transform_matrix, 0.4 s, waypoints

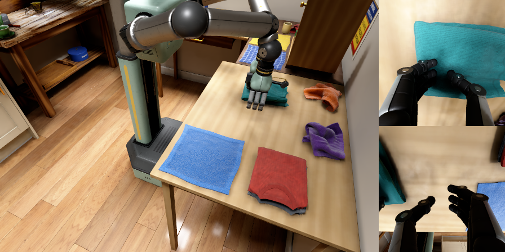R 580 -197 909, -1 0 -100, 9 -100 0, 26, tips 0 -23 145, 23 20 147, 0 21 147, -23 21 147. L 551 25 843, 0 0 -100, 100 6 0, 20, tips 0 19 145, 23 -18 147, 0 -18 146, -23 -18 147. Base. Camera 616 -996 1508, -27 66 -70, 92 39 1
right matrix: 0.996 0.092 -0.010 0.580 0.092 -0.996 -0.001 -0.197 -0.010 0.000 -1.000 0.909; gripper: 0.026; thumb: 0.000 -0.023 0.145; index: 0.023 0.020 0.147; middle: 0.000 0.021 0.147; ring: -0.023 0.021 0.147
left matrix: -0.062 0.998 -0.002 0.551 0.998 0.062 -0.003 0.025 -0.003 -0.003 -1.000 0.843; gripper: 0.020; thumb: 0.000 0.019 0.145; index: 0.023 -0.018 0.147; middle: 0.000 -0.018 0.146; ring: -0.023 -0.018 0.147
base: 0.000 0.000 0.000

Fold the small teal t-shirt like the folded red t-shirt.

right matrix: 0.996 0.092 -0.009 0.580 0.092 -0.996 -0.001 -0.196 -0.009 0.000 -1.000 0.909; thumb: 0.000 -0.023 0.146; index: 0.023 0.021 0.147; middle: 0.000 0.022 0.147
left matrix: -0.062 0.998 -0.001 0.552 0.998 0.062 -0.005 0.025 -0.005 -0.001 -1.000 0.834; thumb: 0.000 0.020 0.145; index: 0.023 -0.018 0.146
